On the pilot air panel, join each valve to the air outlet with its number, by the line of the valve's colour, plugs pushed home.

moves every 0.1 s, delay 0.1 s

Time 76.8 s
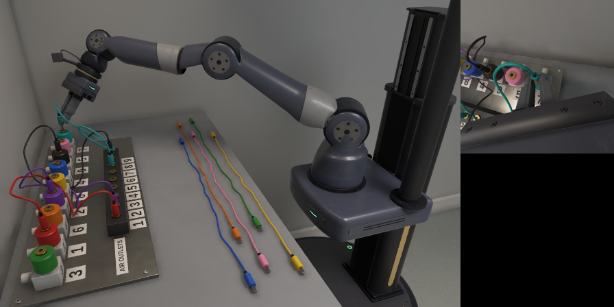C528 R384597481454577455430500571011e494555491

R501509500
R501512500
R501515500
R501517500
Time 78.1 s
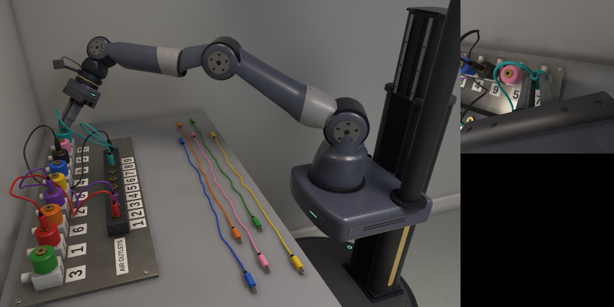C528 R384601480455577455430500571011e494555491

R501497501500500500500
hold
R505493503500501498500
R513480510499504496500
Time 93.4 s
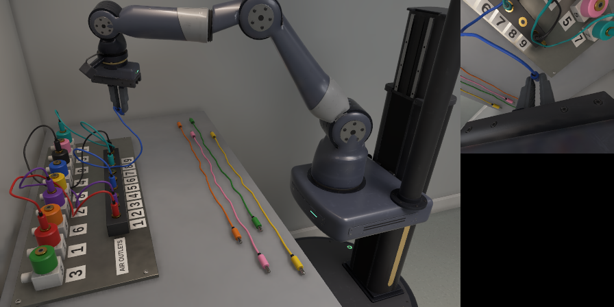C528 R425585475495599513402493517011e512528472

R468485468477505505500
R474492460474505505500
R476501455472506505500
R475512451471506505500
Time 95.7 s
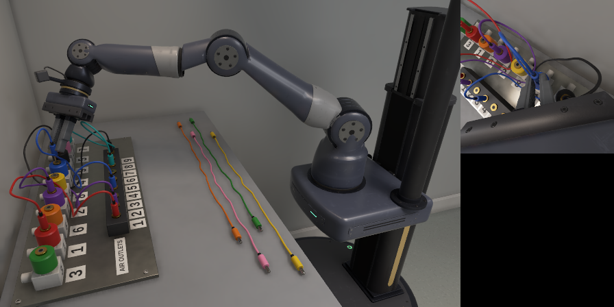C528 R398597437477577440407501536011e496548474

R501509501
R501512500
R501515500
R501516500
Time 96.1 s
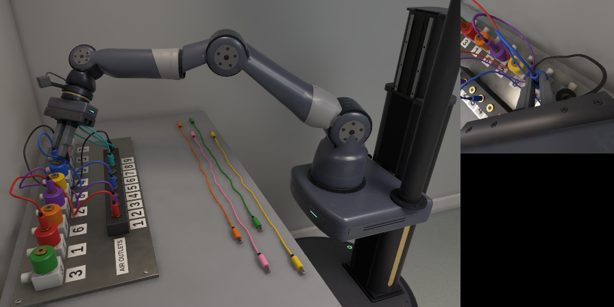C528 R398600438477576440407500537011e496548474

R501515500
R501511500
R501505500
R501498500
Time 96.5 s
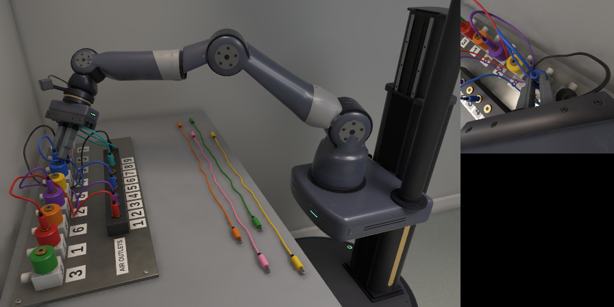C528 R398601438476575439407500537011e496548474

R501497500
hold
hold
R501497500500500500510
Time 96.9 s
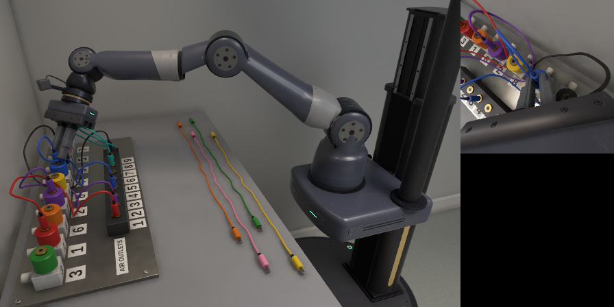C528 R398601438477577440407501537011e496548474

hold
hold
hold
R503493506501500500500
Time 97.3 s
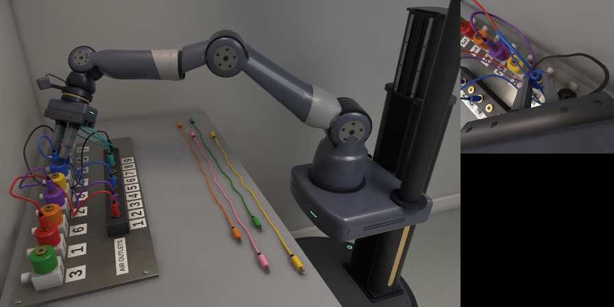C528 R398600437477577440407501537021e496548474

R506481515504499500500
R510468524507498500500
R513461531508497500500
R517458536511496500500
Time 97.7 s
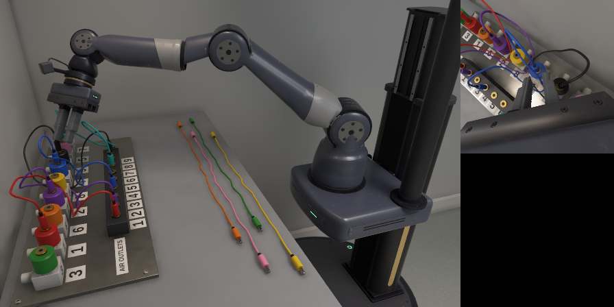C528 R401591445479581446406498534021e498545476

R522463539514495499500
R529470542518494499500
R537483544521492499500
R543491545524491499500
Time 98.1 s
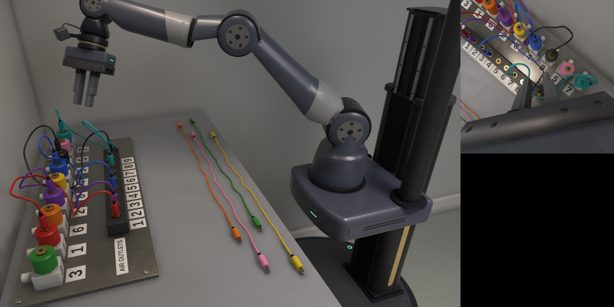C528 R411576463483592464404492526021e503537479

R546497544526491499500
R546502543527491499500
R545505542527491499500
R545509542528490499500
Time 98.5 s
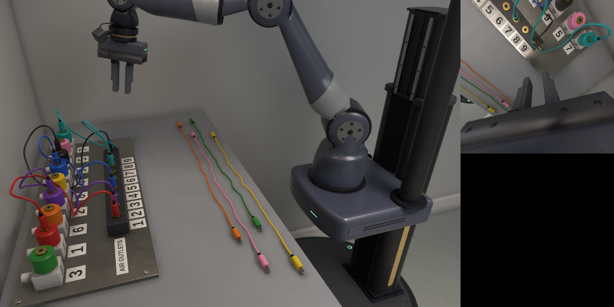C528 R431576482486599499401486508021e521521478

R543514540528490499500
R541520538528491498500
R539528535528491498500
R535535532527490499500
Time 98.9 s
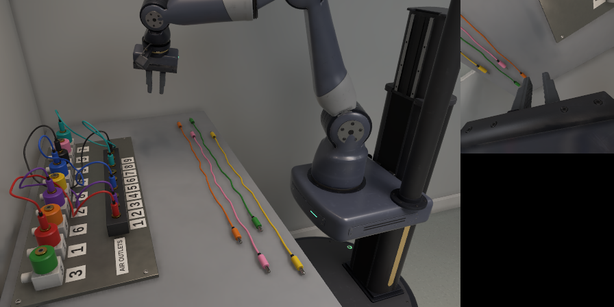C528 R449583500485592537401488489021e538511476

R531541530526490499500
R523543528523492499500
R513543527519493499500
R505538525514495499500
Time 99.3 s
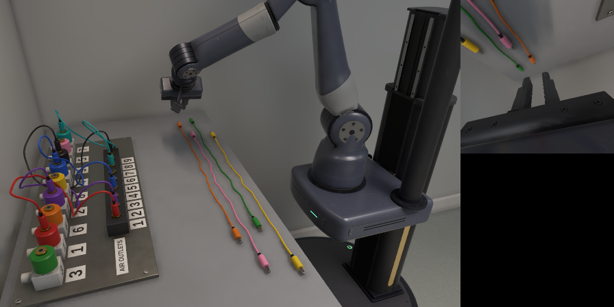C528 R460600513479573565404496473021e543509475

R500530520510496499500
R498518513506498500500
R499508506
hold
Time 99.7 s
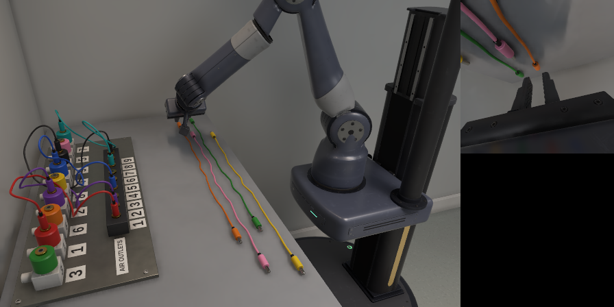C528 R460611520476565572405501468021e533513476

hold
R498506507
R496512515
R495514517
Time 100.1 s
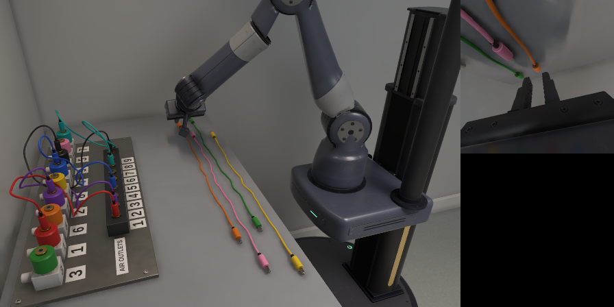C528 R459613523476564573405501468021e532514477

R495513515
R496510511
R498506508500500500479
R500503504
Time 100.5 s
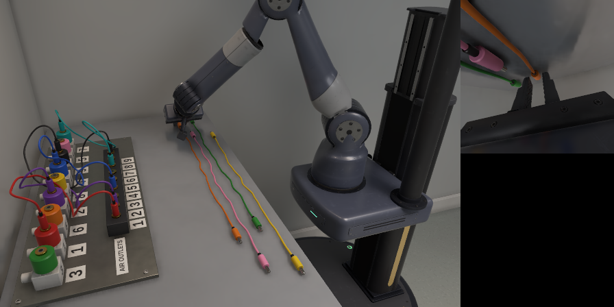C528 R457618529476564573405501468021e526517480

hold
hold
R500497500
R500485498496503502500
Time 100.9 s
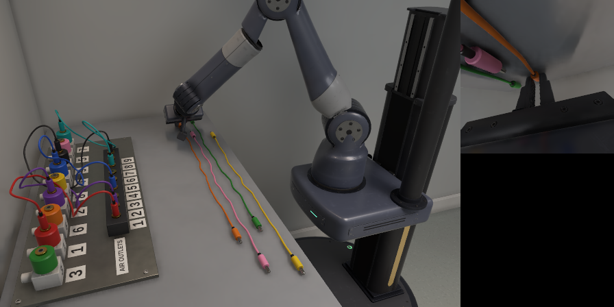C528 R457619529476564573405501468011e526517480

R499470494492507505500
R497461483487512509500
R494459471483516511500
R493461465481518512500
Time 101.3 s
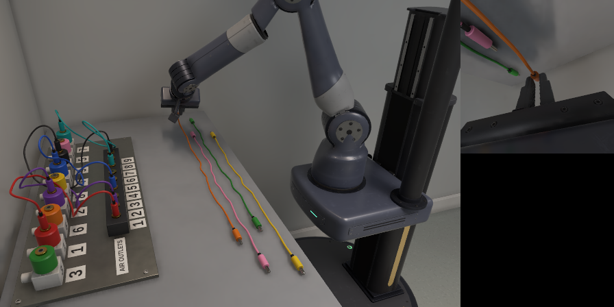C528 R456606524479573565402487482011e534513479

R492464463480518512500
R491465462480518512500
R491465462480517512500
R491468462480517512500
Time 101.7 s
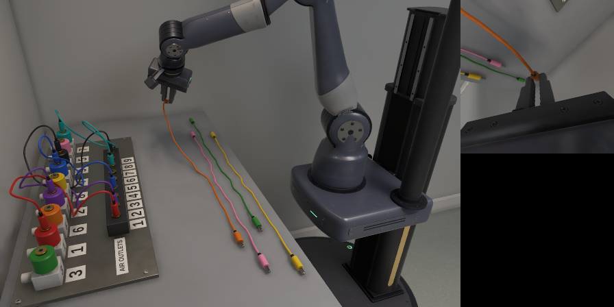C528 R452590507480586547406469516011e542509477

R491469460480518512500
R490477460481518512500
R488482459481518512500
R487489458480517512500
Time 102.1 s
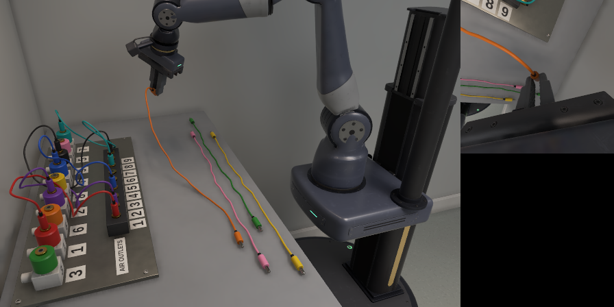C528 R448579491474592529419463546011e546508475

R486495456480517513500
R484501454480518513500
R484506453480517512500
R483511451479517512500
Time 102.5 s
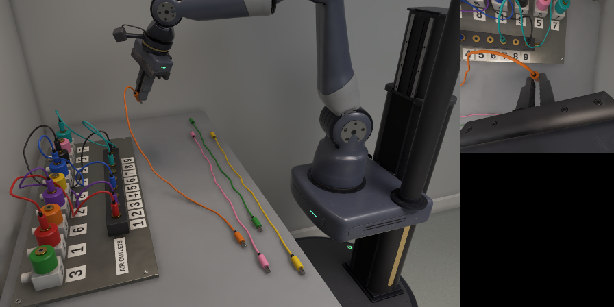C528 R441576469461592508446470579011e547507473

R483513451480517513500
R482515453481517513500
R483518455481517512500
R488525469486512508500
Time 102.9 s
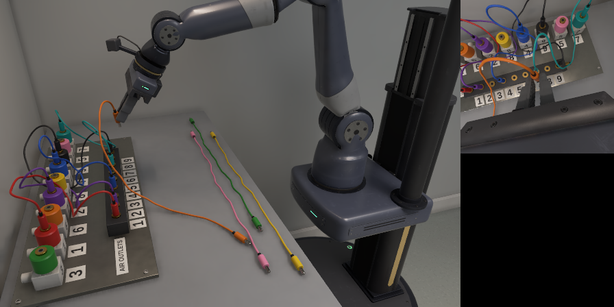C528 R433582448445583495474489596011e545508469

R492531482492507505500
R496532493496503503500
R498530498498501502500
R499528500498501501500
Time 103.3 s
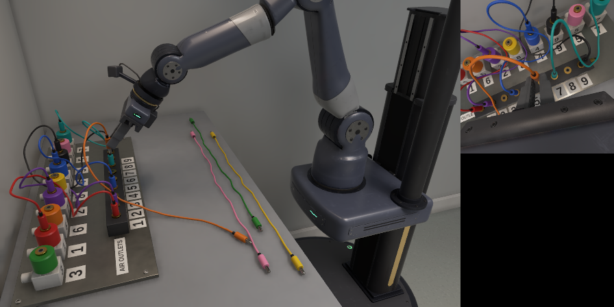C528 R430596440438578491484499599011e539511465

R499524500499501501500
R500513501
R501504501
hold
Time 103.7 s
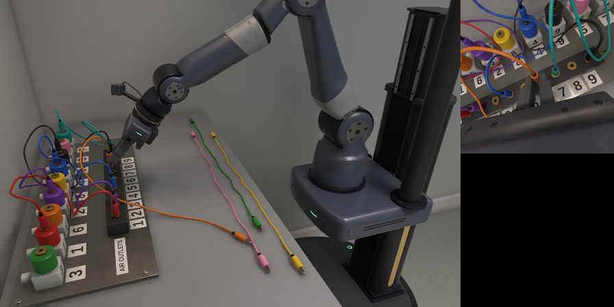C528 R429604440437577491485500599011e535513464

hold
hold
hold
R500499501
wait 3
R501502501
R501504501499500500500
R501506501
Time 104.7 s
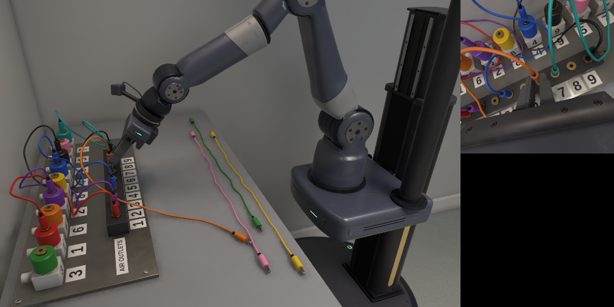C528 R429604440437577491485500599011e534513464

R501506500
R500509500
R501512501
R501515501
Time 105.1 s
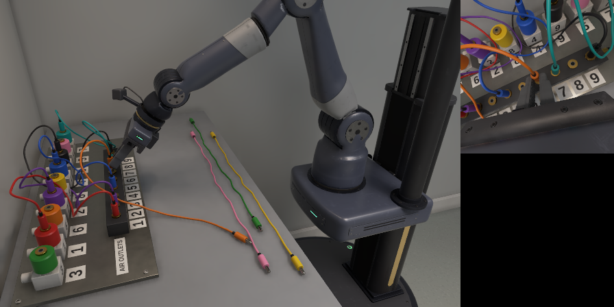C528 R429607440437577490485500599011e533514464

R501517501
R500514501
R501511501
R501505501
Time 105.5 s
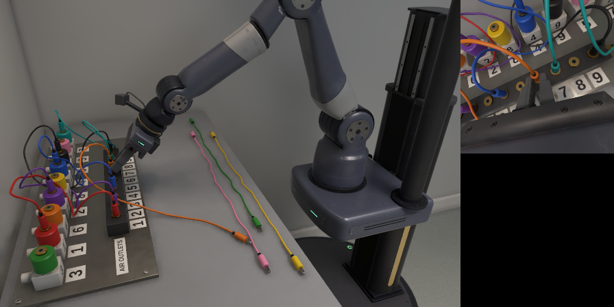C528 R429609440435575490485501599011e532514464

R501498501
R501497501
hold
hold
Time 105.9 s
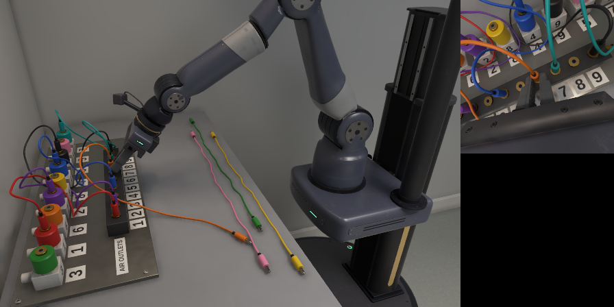C528 R429609440437577490485500599011e532514464

R501497501500500500510
hold
hold
hold
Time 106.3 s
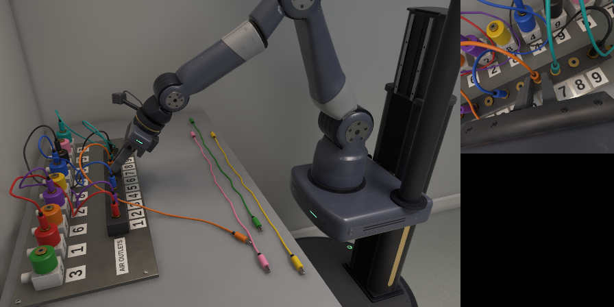C528 R429609440438577490485500599016e532514464

R506493501500501499500
R516480503499502497500
R527467504499502495500
R534459505498502493500
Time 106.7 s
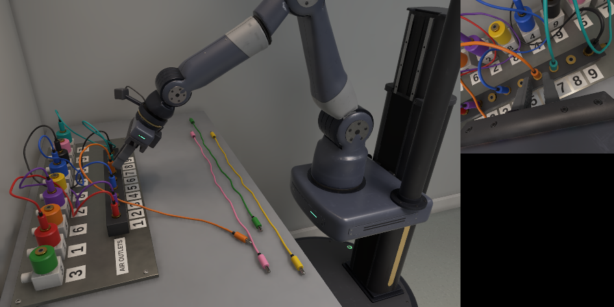C528 R432605441439579491487501599021e536512465

R537456505497503492500
R540453504497504490500
R541459496497506486500
R542469485495508480500
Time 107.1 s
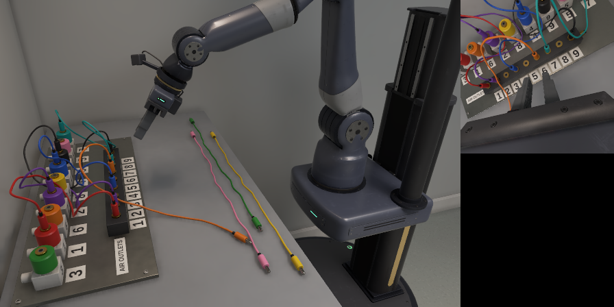C528 R448586443448585491492506599021e554505469

R538485477493509476500
R532499472493510474500
R528510469493511474500
R527516470493511474500
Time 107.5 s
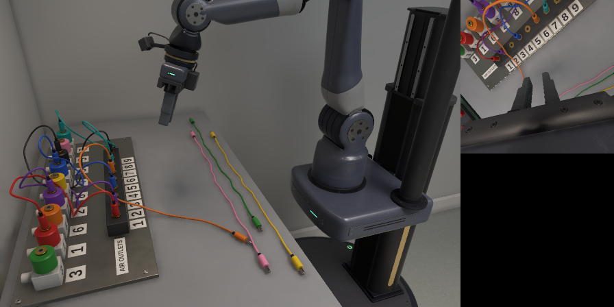C528 R465578434477597488509515599021e556505468

R526519470492511473500
R525521471492510473500
R525522472492510473500
R524522472492511474500
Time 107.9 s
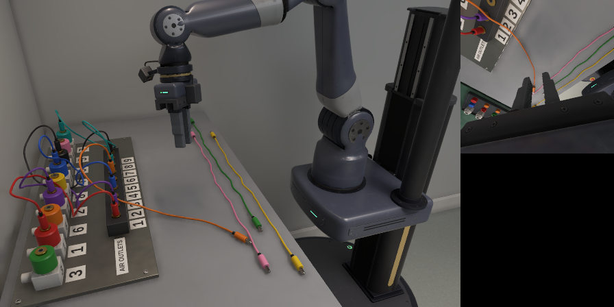C528 R476586421513597478531517593021e545509463

R525524472493511474500
R525525472493511474500
R525527473493510476500
R526531474493509478500
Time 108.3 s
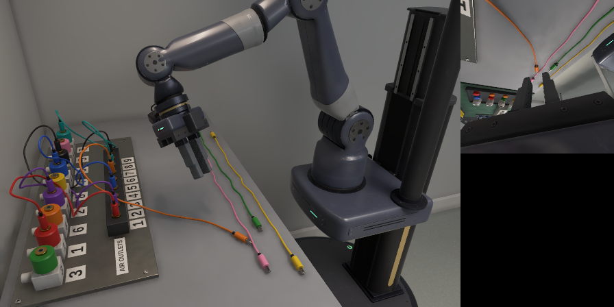C528 R485595410541585466549511586021e533515458

R524531478494507483500
R518526484496505489500
R512517491498502494500
R506508497
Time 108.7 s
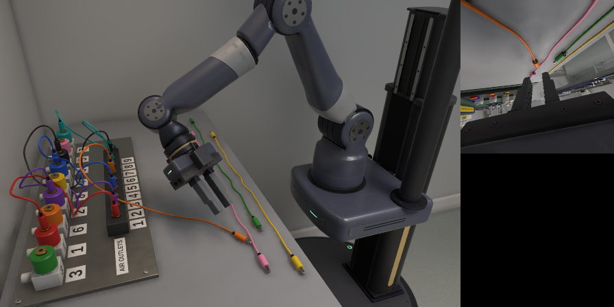C528 R497609398559565452562500578021e524521453

hold
hold
R506505496500501501500
R512512491
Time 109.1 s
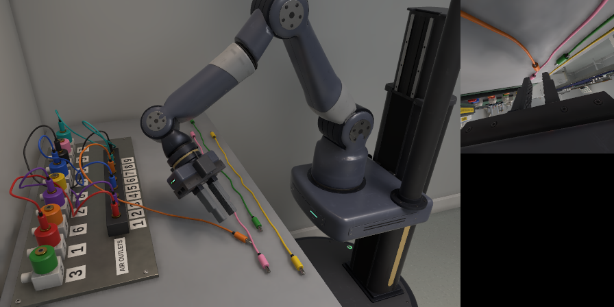C528 R498611397561563452562500578021e523522452

R514514490500501500500
R513512491
R510509493500501500500
R507506495500501500479
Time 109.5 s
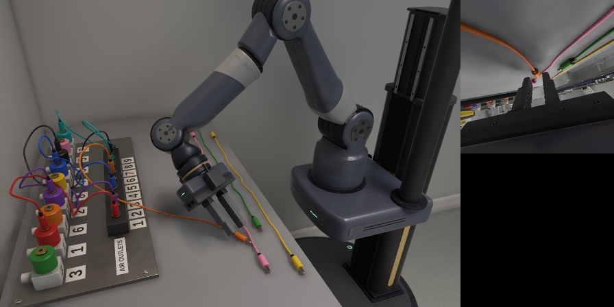C528 R503616393560564451563500577021e524523450

R504503498
hold
hold
R500497501500500501500
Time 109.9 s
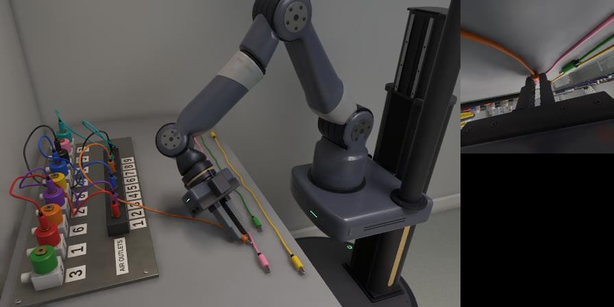C528 R505619391559564451564500577011e524523449

R497485501502499504500
R491471500505499507500
R475464498509499512500
R458465497512499516500
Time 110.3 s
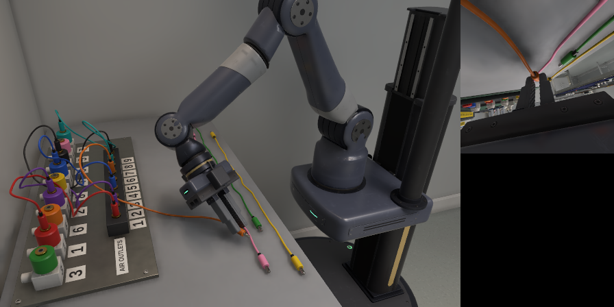C528 R503613391556568454564500577011e528520450

R448468497513498518500
R445471497513498518500
R444472496513499519500
R444471496513499519500
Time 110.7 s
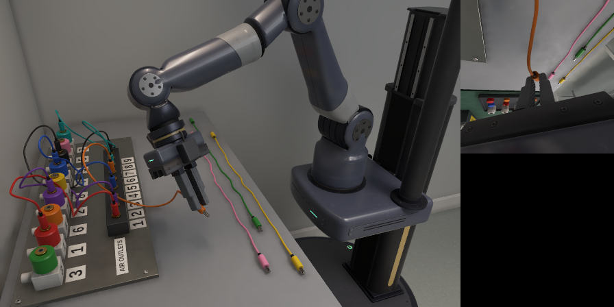C528 R482598390537588470561501579011e529520448

R445472497513498518500
R445472498514498519500
R450476498513499518500
R453479499511498516500
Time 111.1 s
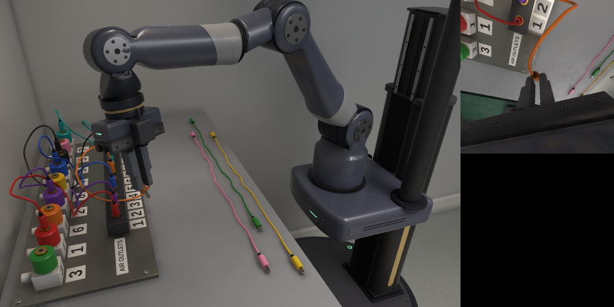C528 R457586388511599490559502581011e522528440

R456484503512498517500
R457489510515498521500
R456497513517497524500
R452508512518497525500
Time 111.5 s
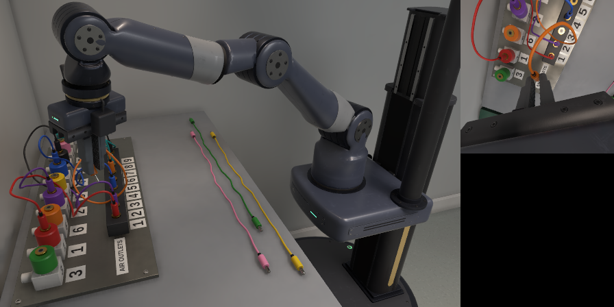C528 R437579389483598509556502583011e513542431

R453520509517498522500
R460530506514498519500
R471533504510498514500
R484530501506498508500
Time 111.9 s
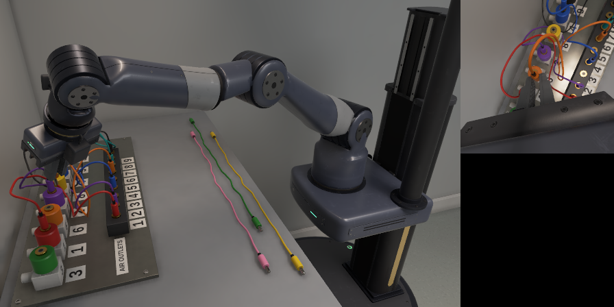C528 R417586393453583531554500584011e511550426

R493522500
R498511500501499501500
hold
hold
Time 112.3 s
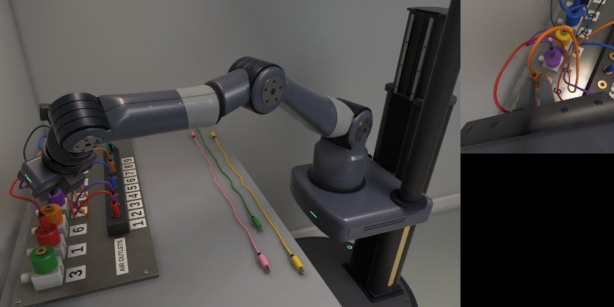C528 R413595393446577534553499585011e511552425

hold
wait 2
R501499502
hold
hold
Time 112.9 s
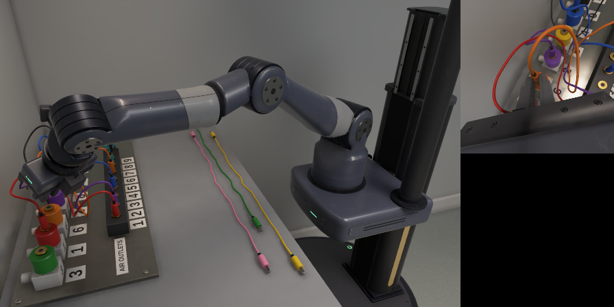C528 R413596393446577534552499585011e511552425

hold
R501501501
R501503501499500500500
R501505501
R501506501
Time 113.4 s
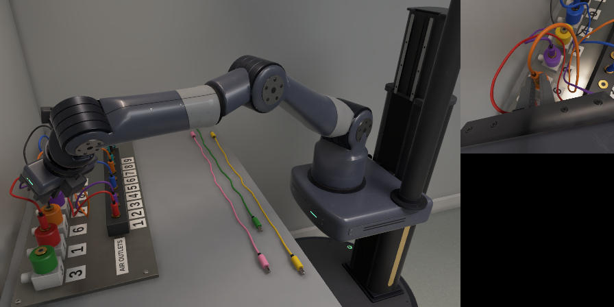C528 R413597393446577534552499585011e511552425

R501508501
R501512501
R501514501
R501516501
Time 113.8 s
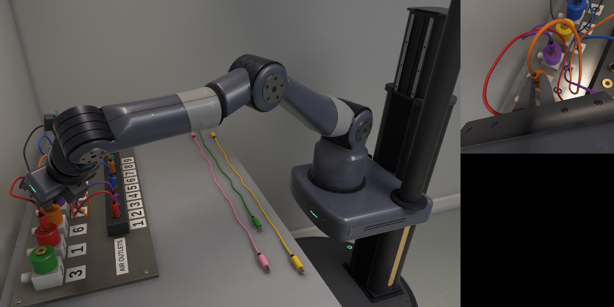C528 R413600393445577534552500585011e511551425

R501514502
R501511502
R501505502
R501498502
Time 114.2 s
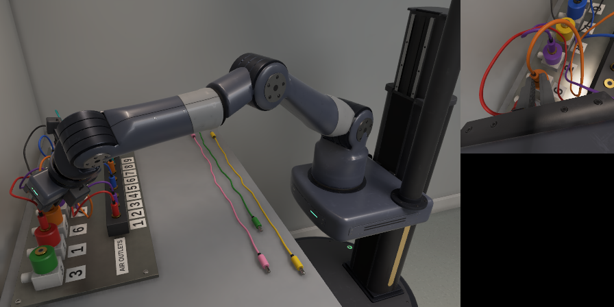C528 R413601393444576534552500585011e512551425

R501497502
hold
hold
R501497502500500500510
hold
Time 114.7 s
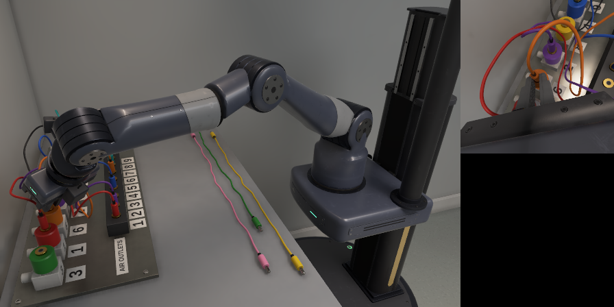C528 R413601393446577534552499585011e511551425

R501497501
hold
R505493498499501499500
R513481493497502498500
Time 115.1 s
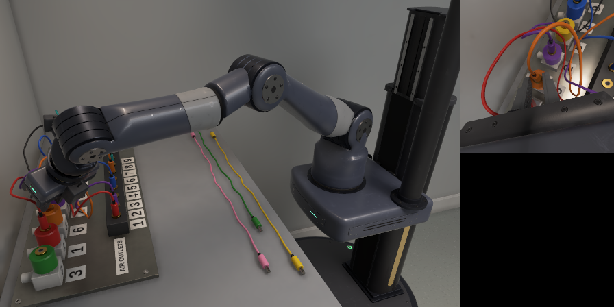C528 R413600393446577534552499585021e511551425

R521469488495502497500
R528461484494503495500
R534459483492504493500
R540462485489505491500
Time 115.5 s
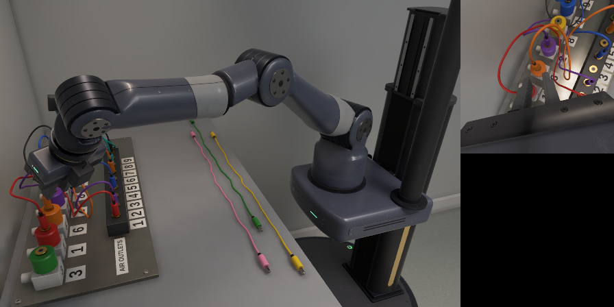C528 R421588388451582530555502583021e514548424

R547471492486506489500
R556481497482507487500
R561491504480508485500
R562498508480509483500
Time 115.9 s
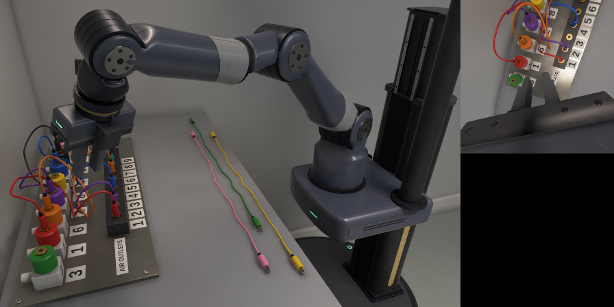C528 R442576383467593515563510577021e523534430

R563502509479509483500
R562505509479509483500
R561509509478510482500
R557514508479510483500
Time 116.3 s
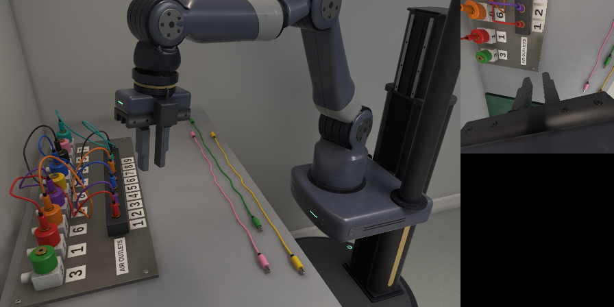C528 R469576386491599488576514564021e539515446

R555520509479509483500
R550527508479509483500
R546534507479509483500
R543540506479509483500
